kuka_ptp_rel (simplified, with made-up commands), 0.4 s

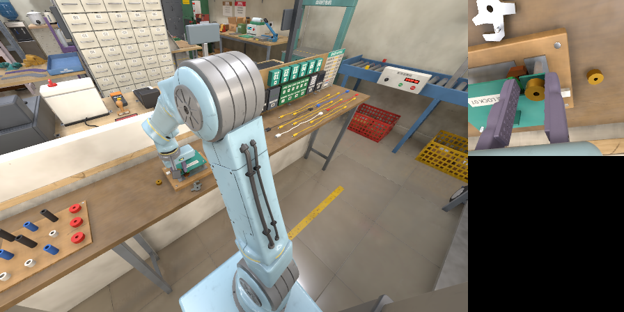R joints -7 15 1 114 -16 58 -10, 476 54 69, 1 0 -100, -4 100 0, 28. Torso joints 367. Base. Camera 8 136 541, 60 -44 -67, -59 -81 0

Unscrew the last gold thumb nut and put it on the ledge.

PTP_REL {A1 2.44, A2 0.03, A3 -0.79, A4 0.07, A5 0.25, A6 -0.04, A7 -3.34}
